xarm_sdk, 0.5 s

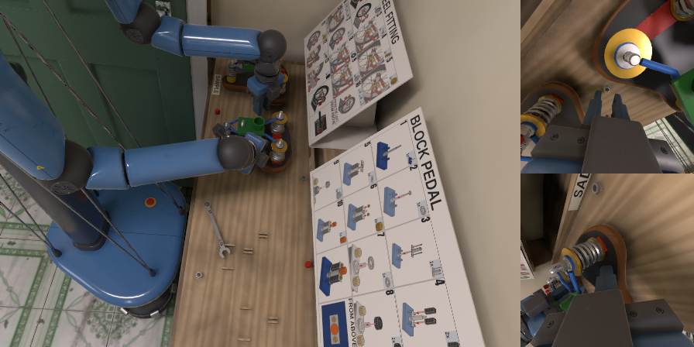R 498 15 63, 33 56 -76, -38 -66 -65, 0. L 497 177 66, 0 0 -100, -74 -67 0, 22. Base. Camera 432 -544 865, 7 52 -85, 99 3 11
right.set_servo_cartesian([498.3, 14.7, 63.0, -139.7, -0.3, -30.0])
right.set_gripper_position(0)
left.set_servo_cartesian([497.3, 177.2, 66.3, -179.9, 0.1, -48.0])
left.set_gripper_position(200)
base.move(0.0, 0.0, 0.0)

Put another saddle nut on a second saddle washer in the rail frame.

right.set_servo_cartesian([497.5, 14.6, 59.8, -140.0, -0.3, -30.0])
right.set_gripper_position(5)
left.set_servo_cartesian([499.0, 177.3, 41.8, -179.9, 0.1, -48.5])
base.move(0.1, 0.0, 0.0)
